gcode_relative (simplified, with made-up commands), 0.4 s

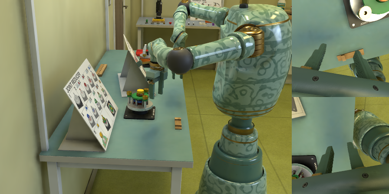R 329 -161 961, -1 -1 -100, -97 -26 1, 31. L 415 138 973, 1 -1 -100, -47 -88 1, 60. Base. Camera 306 1572 1538, 10 -92 -37, -99 -11 2

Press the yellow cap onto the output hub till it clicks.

T1 G91 G1 X0.0 Y0.0 Z0.0 A0.0 B0.0 C0.0 S29.9
T2 G91 G1 X-12.8 Y16.1 Z-6.8
